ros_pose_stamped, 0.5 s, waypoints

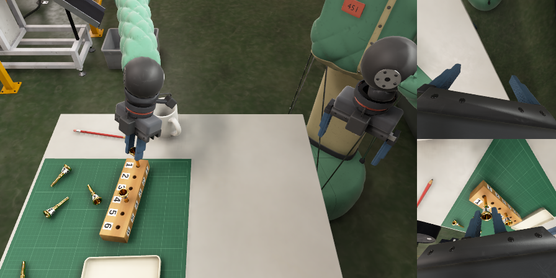R 878 -252 101, 34 -2 -94, 0 100 -2, 24. L 620 164 211, 0 0 -100, 0 100 0, 110. Camera 1140 213 753, -49 -41 -77, -64 77 -1
right_pose: {position: {x: 0.8778, y: -0.2521, z: 0.1008}, orientation: {x: -0.001, y: 0.985, z: -0.010, w: 0.174}}
right_gripper: {position: 0.0236}
left_pose: {position: {x: 0.6200, y: 0.1644, z: 0.2114}, orientation: {x: 0.000, y: -1.000, z: 0.000, w: 0.001}}
left_gripper: {position: 0.1100}

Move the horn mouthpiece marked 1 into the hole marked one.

right_pose: {position: {x: 0.8775, y: -0.2529, z: 0.0879}, orientation: {x: -0.002, y: 0.984, z: -0.012, w: 0.176}}
right_gripper: {position: 0.0177}
left_pose: {position: {x: 0.6200, y: 0.1643, z: 0.2114}, orientation: {x: 0.000, y: -1.000, z: 0.000, w: 0.001}}
